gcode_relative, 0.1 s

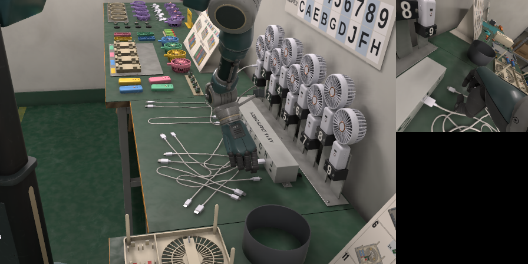R 168 -565 838, 8 -21 -97, -88 -48 3, 10, tips 18 29 106, 18 65 108, 6 43 74, -10 40 66, -21 39 59. Base. Camera -737 -602 1470, 85 17 -51, 22 -97 4

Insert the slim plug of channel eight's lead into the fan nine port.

G91 G1 X-0.3 Y0.4 Z-7.5 A0.0 B0.0 C0.0 S0.0
M100 (thumb) 1.0 8.4 -3.0
M100 (index) 2.1 -6.7 -2.9
M100 (middle) 0.1 -0.2 -1.9
M100 (ring) 0.1 0.0 -1.5
M100 (little) 0.5 0.2 -1.9
